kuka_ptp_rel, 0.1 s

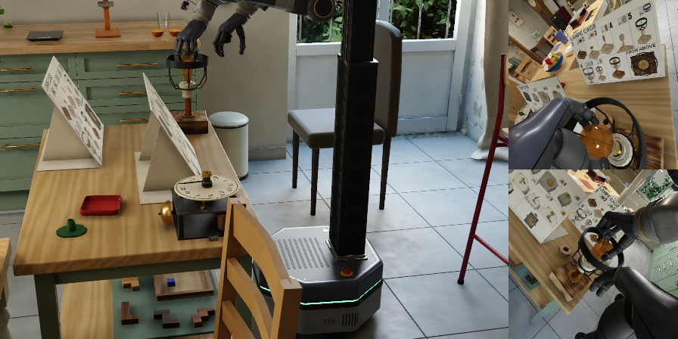R joints 30 103 -93 134 60 -76 91, 341 -39 1061, 0 0 -100, 94 35 0, 64, tips 15 7 125, 24 86 125, 6 86 125, -10 40 66, -22 39 59. L joints 7 102 -103 88 72 -98 124, 503 41 1052, 0 0 -100, -72 -70 0, 48, tips 15 -14 125, 24 -78 126, 6 -77 126, -10 -40 66, -21 -39 59. Torso joints 641. Base. Camera 577 2427 1576, -12 -92 -36, -99 13 1

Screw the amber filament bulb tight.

R: GRIP(64.3)
L: PTP_REL {A1 0.17, A2 0.01, A3 -0.03, A4 0.27, A5 -0.27, A6 0.39, A7 -0.52}
L: GRIP(33.0)
L: SET_thumb({thumb_x 0.4, thumb_y -1.8, thumb_z -0.8})
L: SET_index({index_x -0.3, index_y -2.1, index_z -0.3})
L: SET_middle({middle_x 0.0, middle_y -1.6, middle_z -0.7})
L: SET_ring({ring_x 0.0, ring_y 0.0, ring_z -1.8})
